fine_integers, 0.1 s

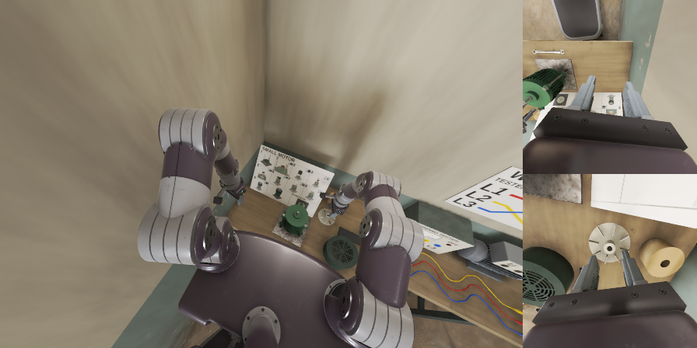R 496 -187 83, 0 0 -100, 97 23 0, 42. L 284 263 298, 0 0 -100, 28 96 0, 50. Base. Camera 9 28 986, 52 22 -83, 38 -92 0
49638,-18686,8343,-19476,-24605,-1,4202,28407,26331,29831,-4366,-31074,-6,5041,0,0,0

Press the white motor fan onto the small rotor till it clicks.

49659,-18687,7579,-19490,-24657,-50,4202,28400,26338,29827,-4367,-31069,4,5041,-15,-8,1
